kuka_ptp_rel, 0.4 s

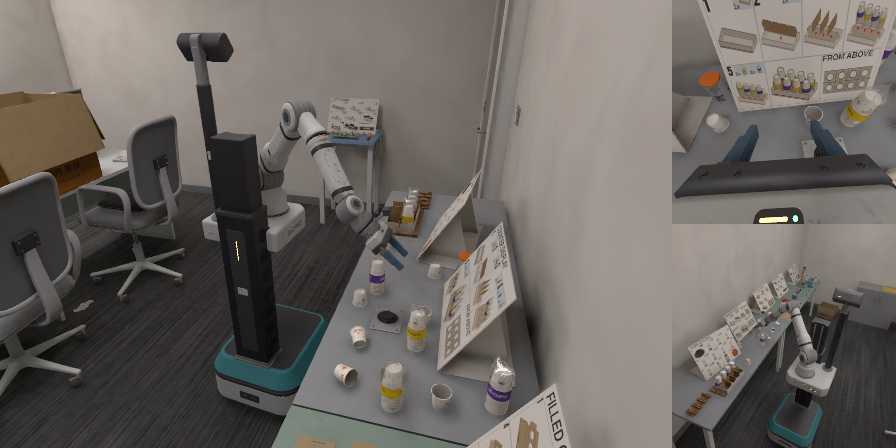R joints 124 40 96 -96 -27 -111, -246 -639 949, 5 -74 -67, -100 -7 0, 74. Torso joints 485. Base. Camera -1353 -864 1606, 84 33 -43, 37 -93 -1

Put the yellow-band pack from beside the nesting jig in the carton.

PTP_REL {A1 3.19, A2 5.34, A3 -9.88, A4 -5.89, A5 3.32, A6 10.42}
